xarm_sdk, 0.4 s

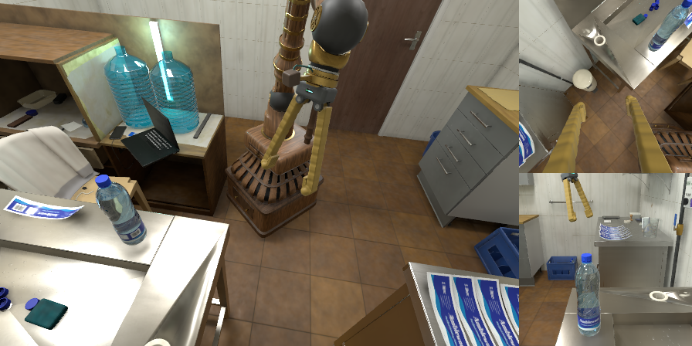R 567 622 321, 28 8 -96, 15 -99 -4, 105. Camera 887 901 721, -46 -56 -69, -80 60 5
arm.set_servo_cartesian([566.7, 622.1, 320.8, -177.8, -16.7, 8.2])
arm.set_gripper_position(637)

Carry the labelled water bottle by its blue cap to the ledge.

arm.set_servo_cartesian([647.3, 560.1, 334.2, -178.1, -23.8, 11.2])
arm.set_gripper_position(595)
